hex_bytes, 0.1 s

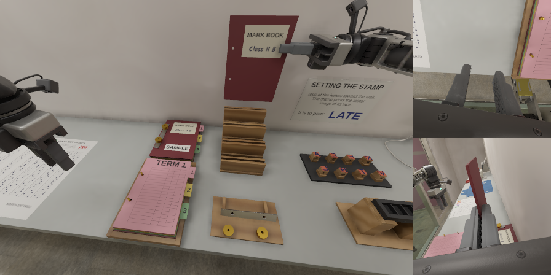R 194 95 441, -99 0 10, 10 0 99, 2. L -317 263 214, 0 100 0, 96 0 -28, 32. Base. Head 4 42. Camera 429, 0 67 74, 100 0 0

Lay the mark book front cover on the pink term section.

7FF7838208007FE880FFF800800800800800800B64800800800800800
